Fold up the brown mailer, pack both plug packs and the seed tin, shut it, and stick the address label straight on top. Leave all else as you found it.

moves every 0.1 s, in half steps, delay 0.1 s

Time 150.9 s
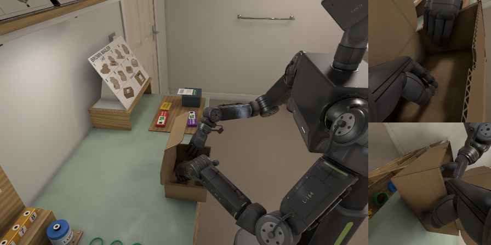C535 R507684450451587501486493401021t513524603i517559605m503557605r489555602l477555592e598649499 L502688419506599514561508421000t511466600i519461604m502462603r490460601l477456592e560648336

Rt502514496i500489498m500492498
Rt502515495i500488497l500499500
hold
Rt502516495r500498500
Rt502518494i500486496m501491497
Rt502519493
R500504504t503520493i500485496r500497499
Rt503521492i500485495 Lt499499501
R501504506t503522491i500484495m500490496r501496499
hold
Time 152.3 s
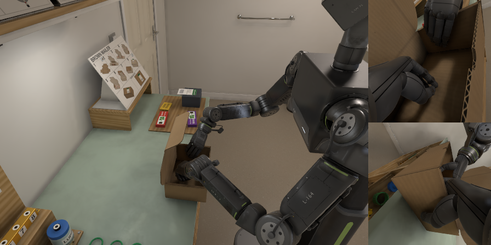C535 R507684450451587500486493401019t513526603i516558605m502557605r490555602l477553592e598649500 L502688419506599514561508421000t511466601i519461604m502461603r490459601l477456592e560648337

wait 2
R501502506497502499500
R501500506493502499500
R501496506489502501500
R501494506489500501500m501487495r500494498l500498500
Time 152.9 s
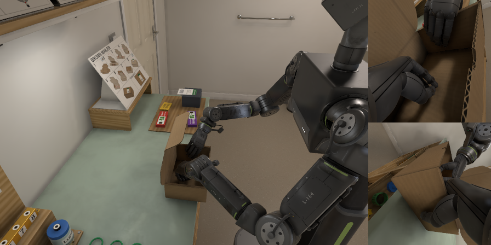C535 R507684451451587498486490401018t513527603i518558605m503557605r490556602l477553592e599649500 L502688419506599514561508421000t511466601i519461604m502461603r490460601l477456592e560648337

R503492505489500501500
R502490504489500501500t503525488i498481493m500486495l500497499
R501490502492502502500
Rt502523489i499489496m500491497r500499500l501495499 Lt500500499
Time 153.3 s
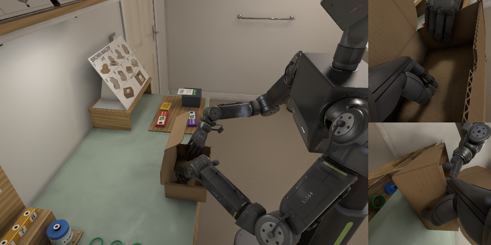C535 R507683452450587493486484402005t514531602i517548603m503549603r490551601l477552592e600649501 L502688419506599514561508421000t511466601i519461604m503462602r490460601l477456592e560648336

Ri500489496r500499500l501496499
Rt503525488m501491497
Rt503526487i499488495m501490496r500498500l500496499
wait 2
R482494501498500501500i500487495m500489495r500497499 L487508498
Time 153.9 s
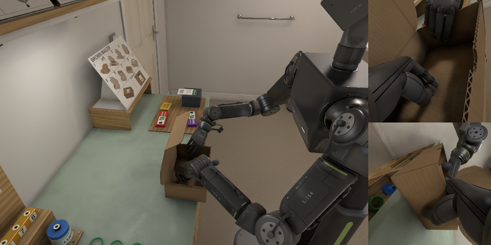C535 R507683452450586492486483402004t514531603i517547604m504548605r490551601l477552592e600649501 L502688419506599514561508421000t511466600i519461604m503462603r490460601l477456592e560648336

R463496504 L470500500
R449498507 L454500503
R445498507 L446500505
R447498508 L444502506t499499500
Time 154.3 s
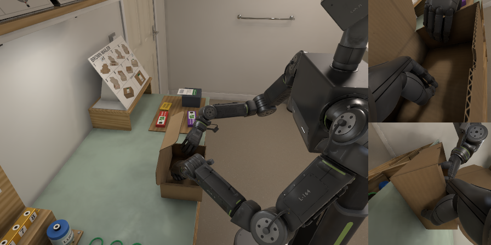C535 R499683453450586492487483402004t514531603i520546604m504548605r490551601l477552592e593648499 L495687420507599514561507421000t511466600i519461604m502461604r490459602l477456592e556646340

R449498507 L447502506m499496502
R455498506 L453502505
R463498504 L461502503
R479496503 L474502503
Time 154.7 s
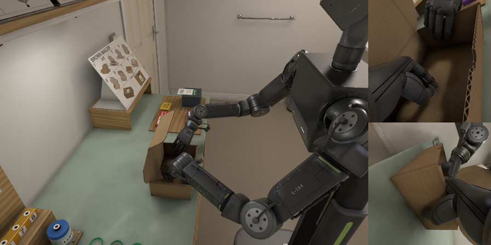C535 R491683454450586492487483402004t514530603i520546604m504548605r490550601l478552592e586647496 L487688421507599514561507421000t510466600i519461604m502461604r490458602l477456592e550643345

Lm499497502
hold
Rt502527487r501497499l501496499 Lt499499500
R502498499
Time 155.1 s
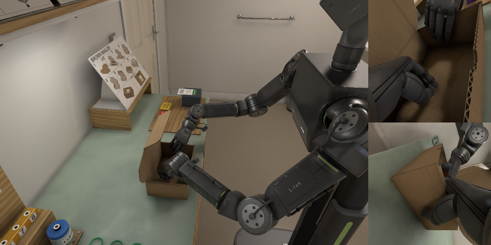C535 R490683454450586492486483402004t514530603i520546604m504548605r490550601l478552592e584647496 L485687421507599514561507421000t510466600i519461604m502461604r490458602l477456592e549643346

B500499500
Lt499499500 B503492500
B509480500
B514466500
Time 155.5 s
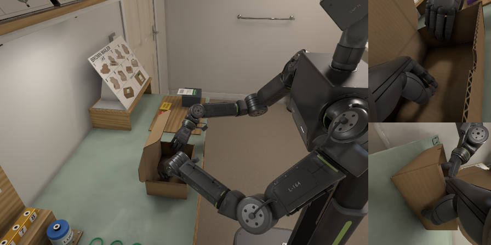C535 R489682457450586493486484402004t514530603i520546604m504548605r490550601l478552592e583647500 L484687424506599515561508421000t510466600i519461604m502460604r490458602l477456592e548643350

Lt500499500m500498501 B518456500
B521450500
Lt499498500 B521450500
B519455500
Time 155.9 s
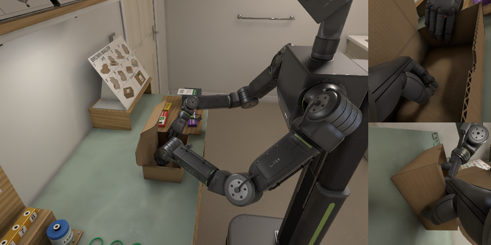C535 R482683481450586492486483402004t514530603i520546604m504548605r490550601l478551591e577647522 L477688448507599514561507421000t510465601i519461604m502460604r490458602l477456592e542643372

B515464500
B510476500
hold
hold
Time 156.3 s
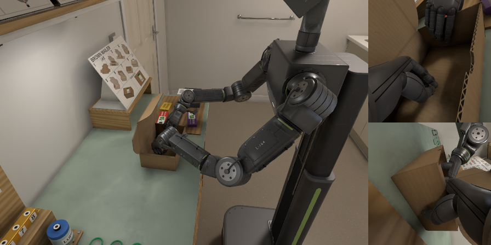C535 R479683492450586492486482403004t514531603i520546604m504548605r490550601l478551591e574647533 L474688460507599514561507421000t510465601i519460604m502460604r490458602l477456592e539643383

hold
hold
Lm500500501
hold
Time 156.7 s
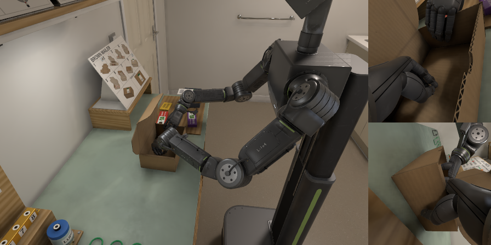C535 R479683491450586492486483402004t514530603i520547604m504547605r490550601l478551591e574647533 L474687458507599514561507421000t510465601i519460604m502459604r490458602l477456592e539643383

hold
hold
hold
R505496497496504500500 L506498506
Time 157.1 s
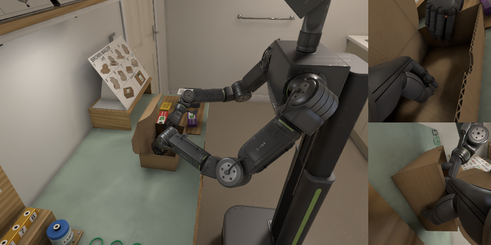C535 R479683491450586492486483402004t514530604i520546604m504547605r490550601l478551591e574647533 L474687459507599514561507421000t510465601i519460604m502460604r490458602l477456592e539643383

R508496498490506503500t502525488i497489495r500497499l502497499 L509498516500502500500
R508496498482506505500 L510498522500504500500
R504500500477506508500 L511498524
R502504499479504507500t502524489i499491497m500491496l500497499 L512498523500504500500
